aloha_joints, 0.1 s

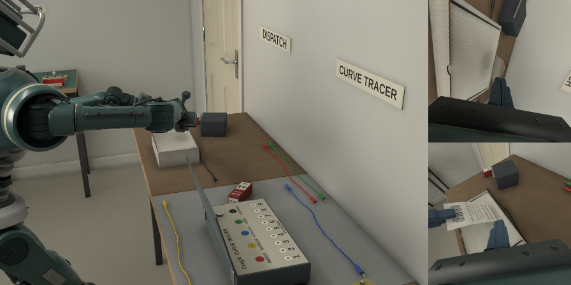R joints 84 32 -100 78 -108 27 21, 663 -76 140, 61 47 -63, 61 -80 -1, 0. L joints 53 24 -57 91 -150 49 119, 634 26 163, 74 -44 -51, 44 -26 86, 0. Torso joints 401. Base. Camera -432 -1404 785, 63 68 -38, 72 -69 -3
[0.921, 0.421, -0.994, 1.585, -2.609, 0.850, 2.073, 0.00, 1.473, 0.550, -1.752, 1.359, -1.884, 0.464, 0.369, 0.00, 0.401, 0.000, 0.000, 0.000]

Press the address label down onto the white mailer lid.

[0.889, 0.428, -0.994, 1.584, -2.630, 0.825, 2.074, 0.00, 1.466, 0.523, -1.750, 1.322, -1.867, 0.461, 0.350, 0.00, 0.401, 0.000, 0.000, 0.000]
